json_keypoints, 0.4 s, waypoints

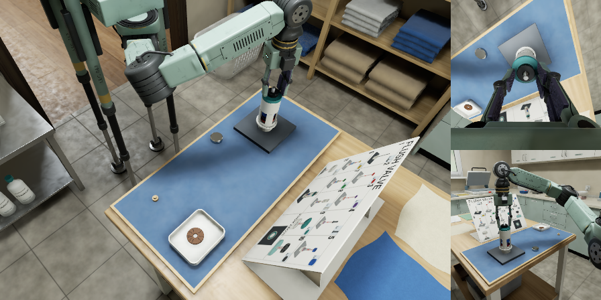R 652 184 194, 0 0 -100, 36 93 0, 42. Base. Camera 1074 -384 804, -44 41 -80, 64 77 5
{"arm": {"points": [651.9, 184.4, 313.8, 640.8, 155.6, 193.8, 663.1, 213.3, 193.8]}, "base": [0.0, 0.0, 0.000]}

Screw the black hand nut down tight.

{"arm": {"points": [652.2, 184.8, 313.6, 668.4, 158.6, 193.6, 635.7, 211.1, 193.6]}, "base": [0.1, -0.1, 0.000]}
